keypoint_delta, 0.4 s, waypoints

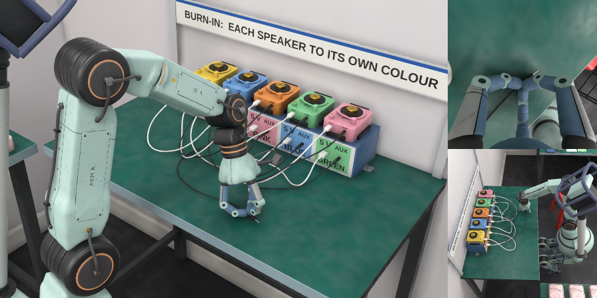R 62 822 988, 22 94 -28, -39 -18 -90, 2, tips 0 -9 132, 7 4 129, -8 6 132. Base. Camera 828, 0 54 84, 100 -1 0

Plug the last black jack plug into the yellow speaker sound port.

R497471504498500495502502503t500505497i499499500m506494494 B500500500
